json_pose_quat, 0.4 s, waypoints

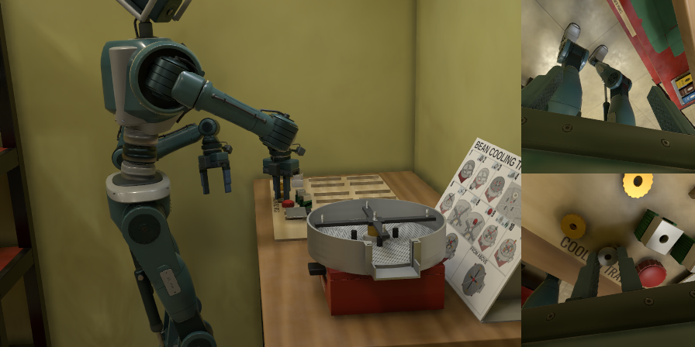R 409 16 29, 0 -1 -100, 58 -81 0, 24. L 227 156 37, 0 -24 -97, 44 -87 22, 110. Base. Camera -131 -1695 549, 26 94 -24, 96 -28 -5
{"right": {"position": [0.409, 0.016, 0.029], "rotation": [0.002, 0.952, 0.305, -0.002], "gripper": 0.024}, "left": {"position": [0.227, 0.156, 0.037], "rotation": [0.117, 0.967, 0.223, -0.026], "gripper": 0.110}, "base": [0.000, 0.000, 0.000]}

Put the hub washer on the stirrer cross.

{"right": {"position": [0.408, 0.003, 0.059], "gripper": 0.014}}
